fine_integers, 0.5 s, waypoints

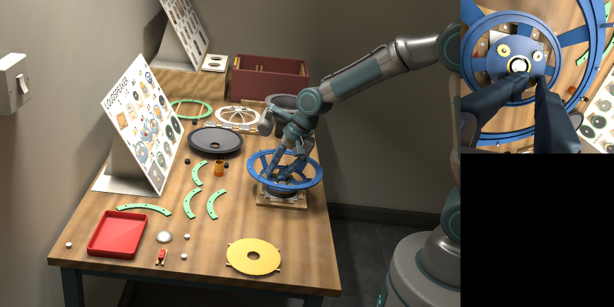R 545 -10 56, 33 10 -94, 90 27 34, 17. Base. Camera 185 1121 762, 35 -80 -49, -90 -44 8
54539,-1014,5556,17326,23351,4151,1668,0,0,0

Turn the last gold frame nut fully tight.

54232,-1090,4844,17426,23265,4121,11,4,-7,-4
